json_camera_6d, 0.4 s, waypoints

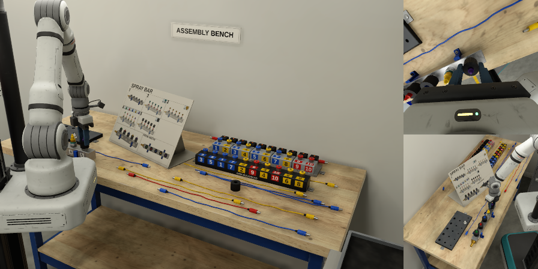R -495 27 1653, -2 93 37, 65 29 -70, 36. Base. Camera 741, 1 -93 -38
{"arm": {"position": [-0.495, 0.027, 1.653], "rotation": [0.758, -0.231, 0.610, 0.652, 0.292, -0.700], "gripper": 0.036}, "base": [0.000, 0.000, 0.000]}

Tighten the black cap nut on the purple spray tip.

{"arm": {"position": [-0.496, 0.027, 1.653], "rotation": [0.952, 0.126, -0.279, -0.306, 0.351, -0.885], "gripper": 0.028}, "base": [0.000, 0.000, 0.000]}
